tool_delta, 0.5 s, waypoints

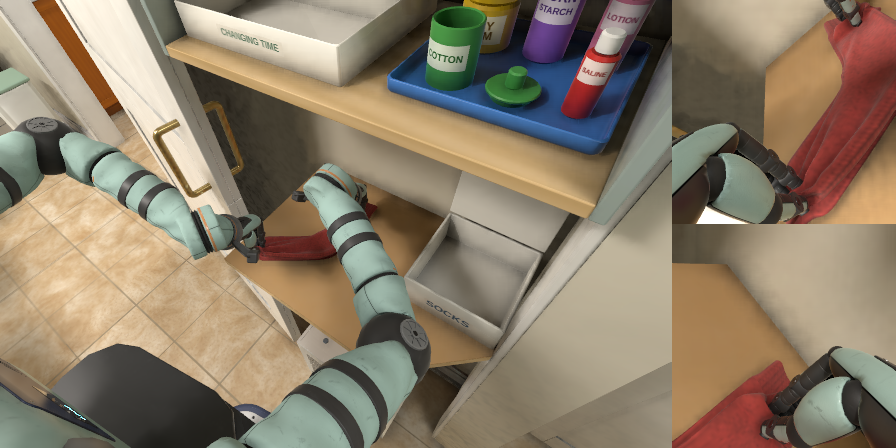R -11 623 519, 0 100 0, 50 0 86, 0, tips 11 30 105, 17 42 105, 4 42 106. L -221 623 443, 0 100 0, -25 0 -97, 2, tips 12 -29 105, 18 -44 106, 3 -44 106. Base. Camera 1511, -7 78 62, 100 9 0

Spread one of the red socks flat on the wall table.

R499508500496500500543t501482499i501524500m500524500 L500500499500500500540t500517499i499476499m500477499 B500500500
